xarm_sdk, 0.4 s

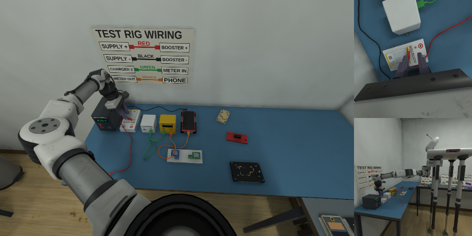R 778 301 98, -2 -26 -96, -100 6 1, 24. Base. Camera 250 4 663, 67 3 -74, 5 -100 0
arm.set_servo_cartesian([778.0, 301.4, 98.1, 179.6, -15.2, -93.4])
arm.set_gripper_position(185)
base.move(0.0, 0.0, 0.0)

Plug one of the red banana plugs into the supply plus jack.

arm.set_servo_cartesian([796.8, 305.3, 89.7, 179.7, -9.9, -108.9])
base.move(0.2, 0.0, 0.0)
